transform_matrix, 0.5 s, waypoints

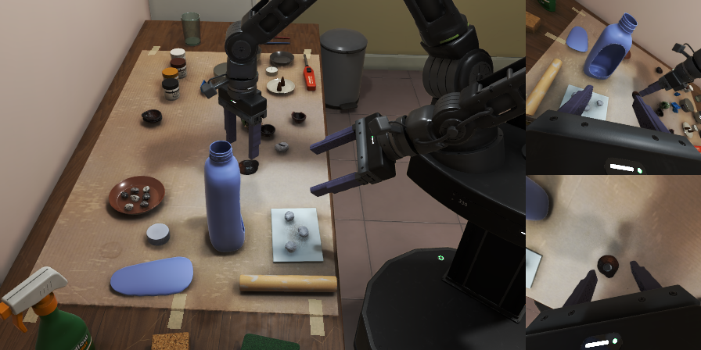R 332 -556 63, 2 -1 -100, -10 -100 1, 68. L 396 -296 175, 31 -73 -61, -74 -59 34, 81. Camera 1007 99 781, -57 -50 -65, -66 75 0
right matrix: 0.995 -0.097 0.023 0.332 -0.097 -0.995 -0.010 -0.556 0.023 0.008 -1.000 0.063; gripper: 0.068
left matrix: 0.604 -0.736 0.307 0.396 -0.344 -0.587 -0.733 -0.296 0.719 0.337 -0.607 0.175; gripper: 0.081

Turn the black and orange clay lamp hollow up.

right matrix: 0.998 -0.065 0.002 0.331 -0.065 -0.998 -0.003 -0.542 0.003 0.002 -1.000 0.053
left matrix: 0.571 -0.765 0.296 0.392 -0.337 -0.548 -0.766 -0.307 0.748 0.338 -0.571 0.175
